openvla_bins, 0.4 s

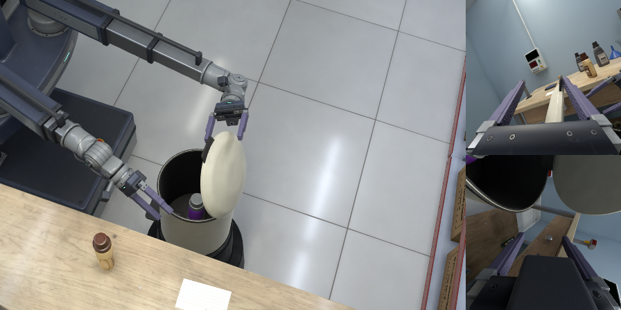R -198 163 1628, 71 68 17, 47 -28 -84, 80. L -25 -49 1556, -15 66 -74, -96 8 26, 80. Camera 2340, 8 -48 -88

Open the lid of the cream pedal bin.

128 128 128 128 128 128 255 181 144 118 129 85 164 255
